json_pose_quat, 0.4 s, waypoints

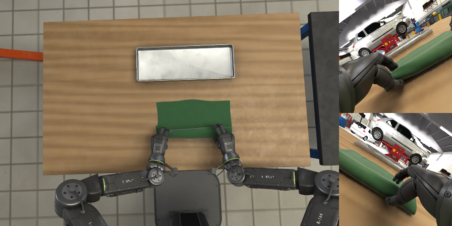R 460 -97 888, 43 22 -87, 90 0 44, 46, tips 13 10 105, 19 69 105, 5 69 105, -8 34 55, -18 33 50. L 464 111 882, 43 -23 -88, -90 1 -44, 21, tips 13 -22 104, 20 -55 106, 6 -56 106, -9 -36 47, -18 -35 43. Base. Camera 473 90 1939, 8 0 -100, -4 -100 -1
{"right": {"position": [0.460, -0.097, 0.888], "rotation": [0.081, 0.668, 0.701, 0.237], "gripper": 0.046, "thumb": [0.013, 0.010, 0.105], "index": [0.019, 0.069, 0.105], "middle": [0.005, 0.069, 0.105], "ring": [-0.008, 0.034, 0.055], "little": [-0.018, 0.033, 0.050]}, "left": {"position": [0.464, 0.111, 0.882], "rotation": [0.080, -0.662, 0.707, -0.236], "gripper": 0.021, "thumb": [0.013, -0.022, 0.104], "index": [0.020, -0.055, 0.106], "middle": [0.006, -0.056, 0.106], "ring": [-0.009, -0.036, 0.047], "little": [-0.018, -0.035, 0.043]}, "base": [0.000, 0.000, 0.000]}

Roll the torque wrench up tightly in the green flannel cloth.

{"right": {"position": [0.462, -0.097, 0.885], "rotation": [0.082, 0.669, 0.700, 0.237], "gripper": 0.042, "thumb": [0.013, 0.013, 0.105], "index": [0.019, 0.064, 0.105], "middle": [0.005, 0.064, 0.105]}, "left": {"position": [0.464, 0.111, 0.881], "gripper": 0.006, "thumb": [0.014, -0.044, 0.097], "index": [0.018, -0.041, 0.101], "middle": [0.004, -0.042, 0.100], "little": [-0.018, -0.034, 0.043]}}
